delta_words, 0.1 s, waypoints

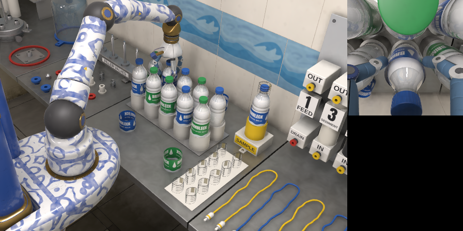R 16 861 1357, -1 100 -1, -25 1 97, 64, tips 0 -39 147, 34 20 147, -35 21 147. Base. Camera 1027, 2 62 78, 100 -4 0

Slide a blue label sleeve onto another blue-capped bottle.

R down 28 cw 1 tipright 1 close 15t500502500i496498499m503498499 B500500500
